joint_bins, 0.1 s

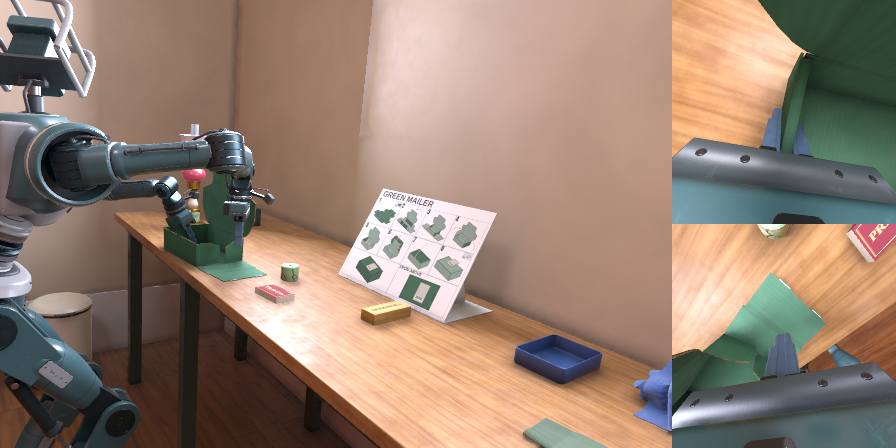R joints 103 39 -110 95 -81 77 -87, 490 -190 877, 0 0 -100, -64 -77 0, 0. L joints 53 36 -63 104 40 -83 55, 529 148 800, 45 -3 -89, -5 -100 0, 9. Torso joints 323. Base. Camera -311 -1382 1226, 69 70 -19, 72 -69 8

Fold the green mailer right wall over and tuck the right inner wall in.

126 135 128 130 125 127 102 0 128 128 128 128 128 128 128 0 128 128 128 128
